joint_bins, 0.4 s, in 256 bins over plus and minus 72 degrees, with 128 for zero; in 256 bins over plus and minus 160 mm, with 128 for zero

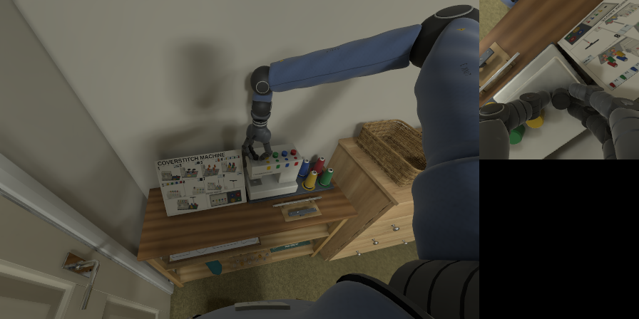R joints 107 41 -118 110 -70 6 113, 719 -235 275, 0 0 -100, 71 70 0, 25, tips 0 -24 177, 15 23 178, -15 23 178. Torso joints 818. Base. Camera 137 -24 875, 68 -15 -71, -22 -98 0

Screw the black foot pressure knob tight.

130 126 125 127 130 129 59 43 128 128 128 128 128 128 128 128 128 129 128 128 128
